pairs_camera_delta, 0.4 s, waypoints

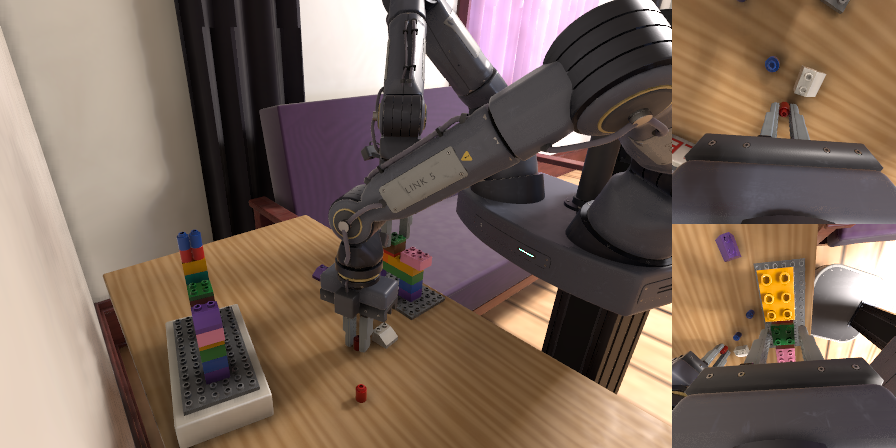R 114 22 749, 1 91 42, 79 -27 56, 41. L 35 188 633, 1 91 42, 85 21 -49, 14. Base. Camera 455, -1 -91 -42

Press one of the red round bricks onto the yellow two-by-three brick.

R: position x=-13 y=-44 z=-22 rotation rx=+0.1 ry=+6.3 rz=+2.9 | L: position x=+0 y=+0 z=+0 grip=-14 | base forward=+0 left=+0 turn_left=+0.0
